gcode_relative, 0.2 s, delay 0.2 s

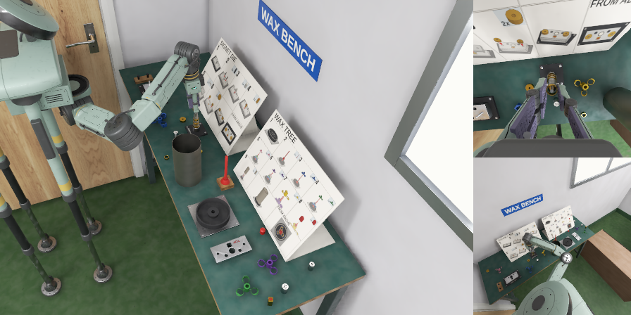R 655 -121 138, 9 -1 -100, -7 -100 0, 20. Base. Camera 288 -1300 1163, 30 62 -73, 92 -38 5

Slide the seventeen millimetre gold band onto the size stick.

G91 G1 X0.2 Y-0.1 Z-10.2 A0.0 B0.0 C0.0 S0.0
